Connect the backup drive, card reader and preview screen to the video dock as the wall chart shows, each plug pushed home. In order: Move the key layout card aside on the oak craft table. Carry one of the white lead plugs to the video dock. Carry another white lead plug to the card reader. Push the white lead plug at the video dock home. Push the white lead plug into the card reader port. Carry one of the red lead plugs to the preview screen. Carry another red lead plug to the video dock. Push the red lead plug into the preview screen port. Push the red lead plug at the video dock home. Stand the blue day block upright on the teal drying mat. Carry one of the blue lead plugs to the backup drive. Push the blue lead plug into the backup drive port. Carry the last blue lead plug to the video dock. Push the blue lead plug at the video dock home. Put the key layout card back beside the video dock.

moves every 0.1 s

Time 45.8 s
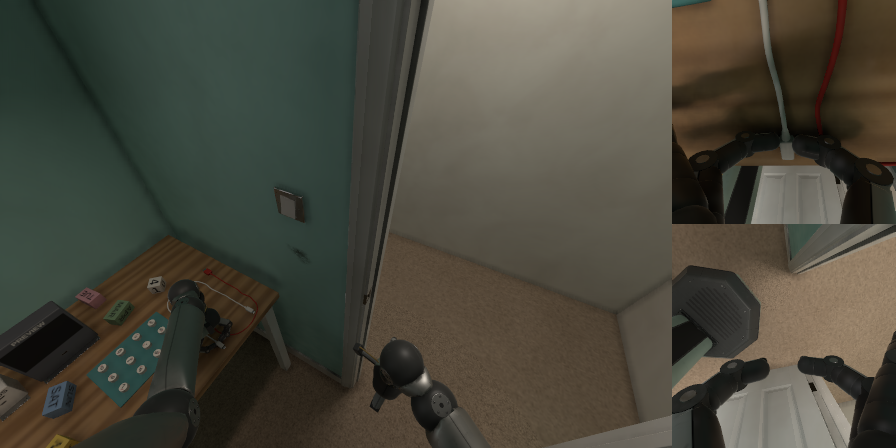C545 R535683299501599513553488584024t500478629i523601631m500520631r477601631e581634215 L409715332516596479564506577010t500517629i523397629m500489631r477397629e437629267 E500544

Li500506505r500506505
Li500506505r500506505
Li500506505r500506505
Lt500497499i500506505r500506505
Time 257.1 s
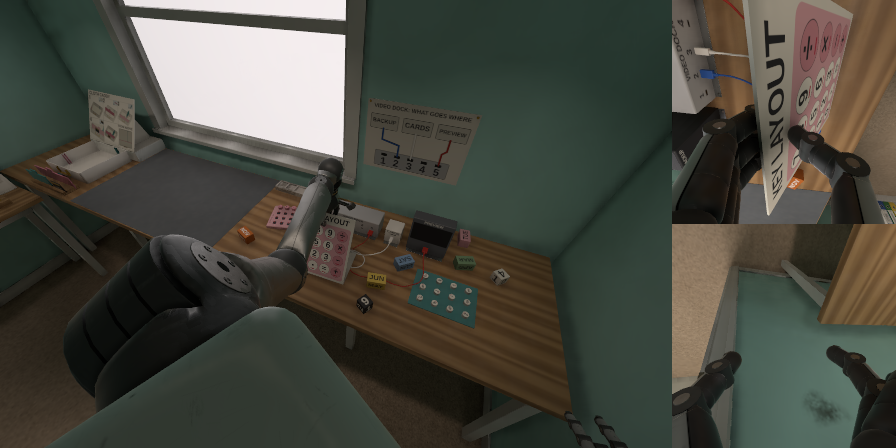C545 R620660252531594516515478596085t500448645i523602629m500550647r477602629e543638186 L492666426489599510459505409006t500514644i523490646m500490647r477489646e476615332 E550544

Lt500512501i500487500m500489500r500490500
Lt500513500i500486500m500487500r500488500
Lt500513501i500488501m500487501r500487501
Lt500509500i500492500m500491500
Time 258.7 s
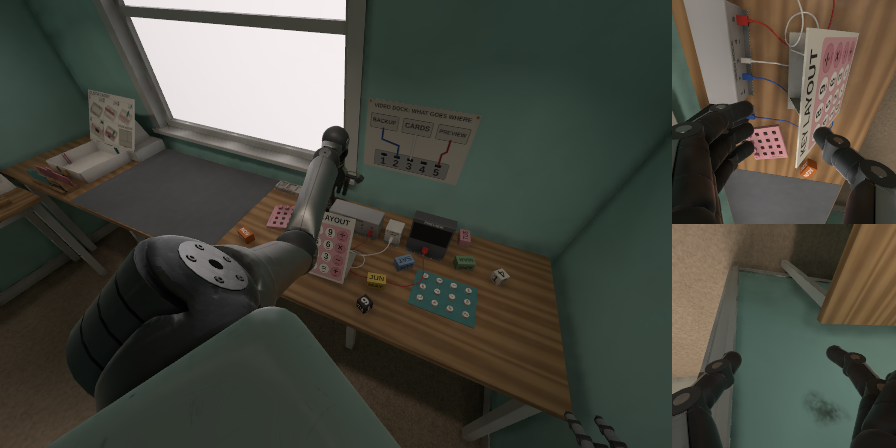C545 R620660252531594516515478596085t500448645i523602629m500550647r477602629e543638186 L501642433496599513458511410060t500539645i523462646m500462647r477462647e482608339 E550544

L510475501497501498500
L506484499
L503491499499500499500
hold
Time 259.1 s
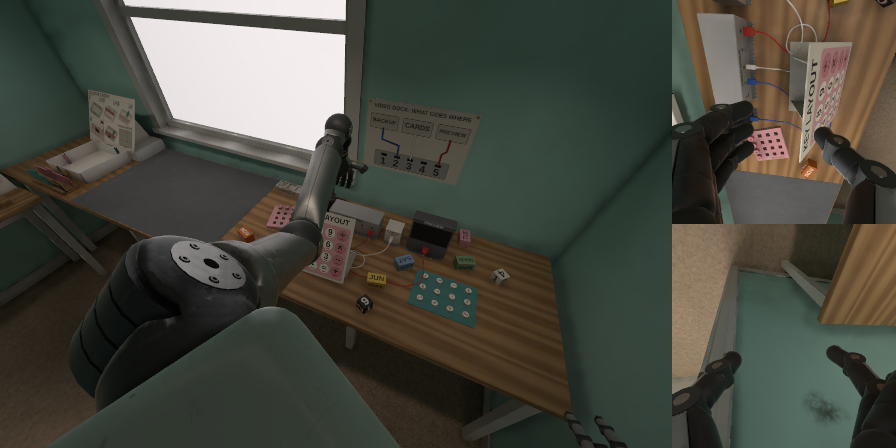C545 R620660252531594516515478596085t500448645i523602629m500550647r477602629e543638186 L503637434498599511458509410060t500539645i523462646m500462647r477462647e485603342 E550544

hold
hold
hold
hold
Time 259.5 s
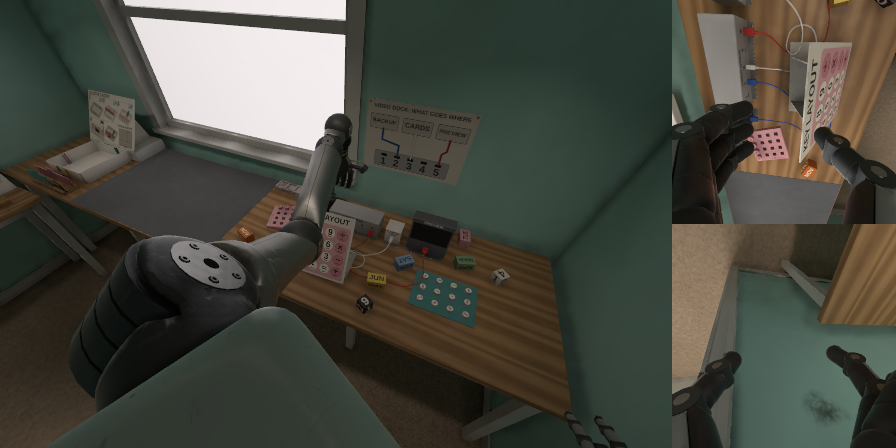C545 R620660252531594516515478596085t500448645i523602629m500550647r477602629e543638186 L503637433498599511458509410060t500539645i523462646m500462647r477462647e485603342 E550544

hold
hold
hold
hold
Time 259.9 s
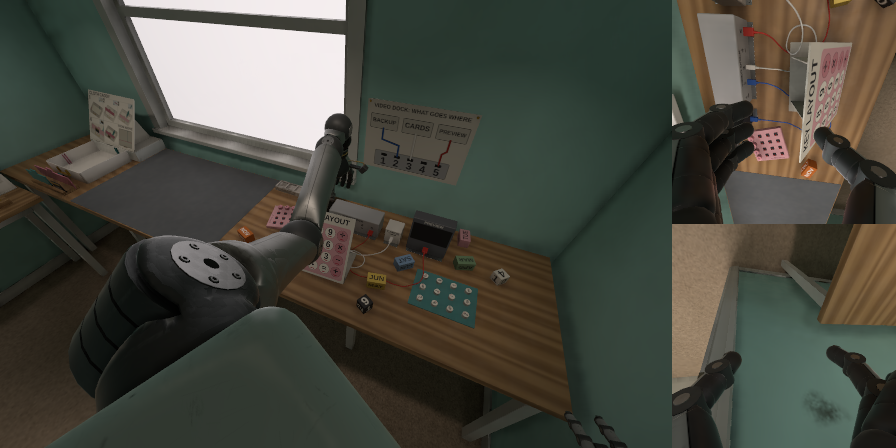C545 R620660252531594516515478596085t500448645i523602629m500550647r477602629e543638186 L503637433498599511458509410060t500539645i523462646m500462647r477462647e485603342 E550544

done
